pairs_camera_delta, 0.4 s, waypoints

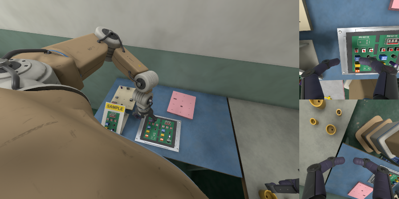R 419 283 356, 0 57 82, -99 11 -8, 18, tips 0 -18 130, 0 17 131. L -26 122 633, 1 57 82, 97 19 -14, 43, tips 0 30 130, 0 -30 130. Base. Head 40 55. Camera 656, 0 -57 -82

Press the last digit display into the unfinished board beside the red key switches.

R: position x=-1 y=-1 z=+0 grip=-1 thumb thumb_x=+0 thumb_y=+0 thumb_z=+0 index index_x=+0 index_y=+0 index_z=+0 | L: position x=-69 y=-104 z=+27 rotation rx=+0.0 ry=-0.3 rz=-0.4 grip=-1 thumb thumb_x=+0 thumb_y=+0 thumb_z=+0 index index_x=+0 index_y=+0 index_z=+0 | base forward=+0 left=+0 turn_left=+0.0 | head pan=-0.1 tilt=+0.0
